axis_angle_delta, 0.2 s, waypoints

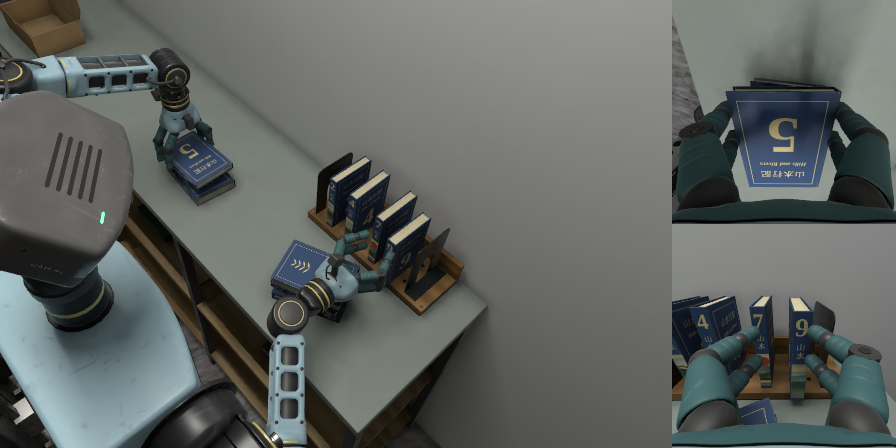R 532 -37 932, 100 -1 0, -1 -100 0, 49, tips 18 -33 130, 19 32 130, -19 32 131, -19 -33 131. L 443 493 869, 0 0 -100, 100 4 0, 99, tips 19 57 132, 19 -58 132, -19 -58 132, -19 57 132. Base. Camera 34 -370 1748, 47 41 -78, 72 -69 7

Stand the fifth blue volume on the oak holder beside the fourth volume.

right position: 0.4 1.1 -0.2; rotation: -0.82 0.36 0.45 0.5; gripper: 5.0; thumb: 0.0 0.0 0.0; index: 0.0 0.0 0.1; middle: 0.0 0.1 0.0; ring: 0.0 -0.1 0.0
left position: -0.1 2.3 7.6; rotation: -0.01 0.01 -1.00 6.0; gripper: 8.5; thumb: 0.0 -3.5 0.1; index: 0.0 5.4 -0.4; middle: 0.0 5.5 -0.4; ring: 0.0 -5.5 -0.5
base: 0.0 0.0 0.0
